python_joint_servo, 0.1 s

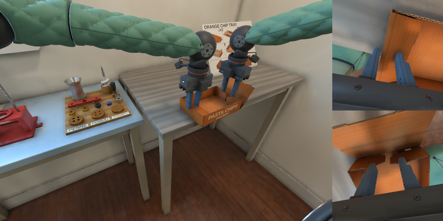R joints -9 123 3 122 115 -67 110, 582 -496 60, 0 0 -100, -98 -18 0, 39. L joints 112 -2 -98 99 111 -79 107, 550 -302 58, -1 3 -100, 17 -99 -3, 28. Torso joints 449. Base. Camera 139 -37 383, 75 -28 -60, -36 -93 0
right.servo_j([-0.151, 2.152, 0.047, 2.122, 2.010, -1.177, 1.912])
right.gripper.move(0.039)
left.servo_j([1.961, -0.029, -1.715, 1.732, 1.943, -1.387, 1.865])
left.gripper.move(0.028)
torso.move(0.449)
base.move(0.000, 0.000, 0.000)

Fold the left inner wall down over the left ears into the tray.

right.servo_j([-0.159, 2.150, 0.044, 2.123, 2.004, -1.172, 1.913])
right.gripper.move(0.042)
left.servo_j([1.935, -0.027, -1.729, 1.744, 1.910, -1.351, 1.875])
left.gripper.move(0.029)
